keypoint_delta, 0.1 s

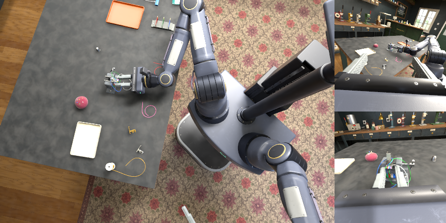R -217 905 323, -98 17 2, 2 0 100, 22. L 8 724 -205, -49 7 87, 86 -13 50, 110. Camera 960, 1 98 20, 100 -1 0

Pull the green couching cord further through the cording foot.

R500500501500501504500501495 L500500500
